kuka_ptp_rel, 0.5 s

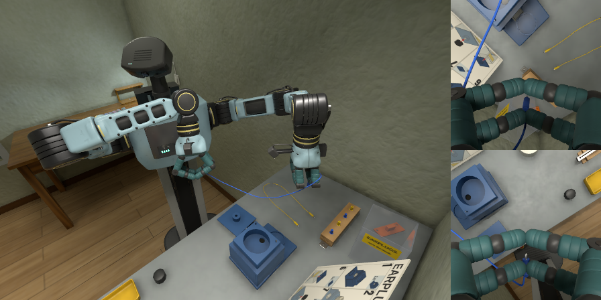R joints 118 16 -84 104 -78 101 17, 394 -2 305, 29 -10 -95, -31 -95 1, 0, tips 19 -7 109, 19 6 109, -19 7 109, -19 -7 109. L joints 109 42 -89 77 97 -107 5, 539 260 288, 3 6 -100, -86 50 0, 0, tips 19 4 110, 19 -7 111, -19 -6 111, -19 6 111. Torso joints 674. Base. Camera 846 -86 697, -77 31 -55, 42 90 -8

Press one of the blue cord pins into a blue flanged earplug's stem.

R: PTP_REL {A1 -2.63, A2 -13.98, A3 -3.70, A4 -11.04, A5 -3.60, A6 -3.99, A7 2.33}
L: PTP_REL {A1 -3.14, A2 3.38, A3 -3.06, A4 -9.44, A5 -3.94, A6 4.86, A7 -13.62}
